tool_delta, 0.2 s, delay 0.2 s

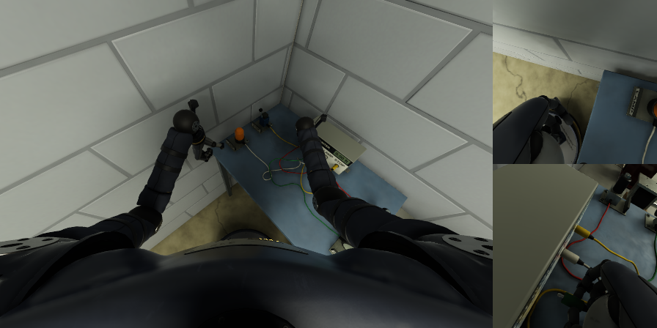R 307 708 428, 0 95 31, 62 24 -75, 4, tips 18 33 106, 18 59 108, 6 45 63, -10 43 56, -22 42 51. L -121 577 368, 67 73 10, 74 -68 -1, 37, tips 15 -11 113, 15 -83 115, 7 -44 74, -10 -40 66, -21 -39 59. Base. Head 0 62. Camera 744, 0 88 47, 100 0 0

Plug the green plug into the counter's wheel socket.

R527498505500500503496t500504498i501495497m500499501r500499500l501499500 L500500500500500500499t500500500i500500499m500500500r500500500l500500500 B500500500 E501499
